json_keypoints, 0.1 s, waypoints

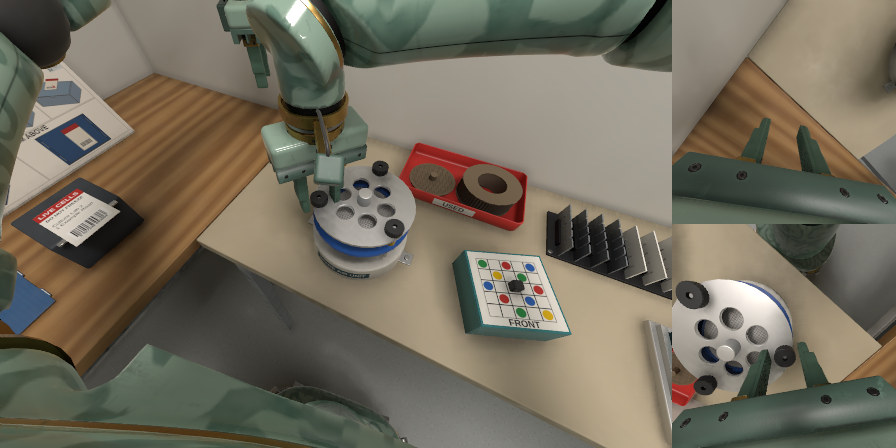R 426 115 126, 0 1 -100, -66 75 1, 37. L 661 316 167, 1 0 -100, -93 -36 0, 37. Base. Head 17 56. Camera 205 21 408, 54 17 -83, 30 -95 0
{"right": {"points": [426.0, 114.1, 246.4, 444.6, 94.0, 126.2, 406.8, 136.6, 126.7]}, "left": {"points": [660.6, 316.4, 287.0, 634.8, 306.2, 166.9, 687.8, 326.4, 167.1]}, "base": [0.0, 0.0, 0.000], "head": [0.302, 0.972]}

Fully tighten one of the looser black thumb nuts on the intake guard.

{"right": {"points": [425.9, 113.8, 246.8, 435.5, 103.9, 126.7, 415.7, 126.3, 127.0]}, "left": {"points": [660.0, 316.5, 287.0, 634.7, 306.2, 166.8, 687.6, 326.5, 167.3]}, "base": [0.0, 0.1, 0.000], "head": [0.289, 0.971]}
